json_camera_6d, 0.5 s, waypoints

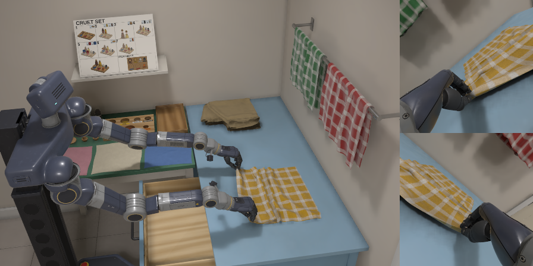R 212 351 1756, 35 73 59, 91 -41 -3, 0, tips 14 42 124, 22 52 126, 2 50 125, -13 47 122, -28 49 109. L 181 168 2022, 35 76 54, -93 32 16, 0, tips 14 -41 124, 21 -54 126, 5 -50 127, -13 -47 122, -28 -49 109. Base. Camera 2117, -4 -82 -57
{"right": {"position": [0.212, 0.351, 1.756], "rotation": [-0.214, -0.548, 0.809, 0.914, -0.405, -0.033], "gripper": 0.000, "thumb": [0.014, 0.042, 0.124], "index": [0.022, 0.052, 0.126], "middle": [0.002, 0.050, 0.125], "ring": [-0.013, 0.047, 0.122], "little": [-0.028, 0.049, 0.109]}, "left": {"position": [0.181, 0.168, 2.022], "rotation": [0.049, 0.566, -0.823, -0.935, 0.317, 0.162], "gripper": 0.000, "thumb": [0.014, -0.041, 0.124], "index": [0.021, -0.054, 0.126], "middle": [0.005, -0.050, 0.127], "ring": [-0.013, -0.047, 0.122], "little": [-0.028, -0.049, 0.109]}, "base": [0.000, 0.000, 0.000]}

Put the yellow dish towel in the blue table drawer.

{"right": {"position": [0.213, 0.197, 1.641], "rotation": [-0.225, -0.544, 0.808, 0.830, -0.541, -0.133], "gripper": 0.000, "thumb": [0.021, 0.079, 0.103], "index": [0.018, 0.027, 0.115], "middle": [0.005, 0.040, 0.120], "ring": [-0.013, 0.048, 0.122], "little": [-0.028, 0.050, 0.109]}, "left": {"position": [0.178, 0.017, 1.903], "rotation": [0.036, 0.568, -0.823, -0.854, 0.446, 0.270], "gripper": 0.000, "thumb": [0.020, -0.076, 0.105], "index": [0.019, -0.031, 0.115], "middle": [0.005, -0.038, 0.119], "ring": [-0.013, -0.048, 0.122], "little": [-0.027, -0.049, 0.109]}, "base": [0.000, 0.000, 0.000]}
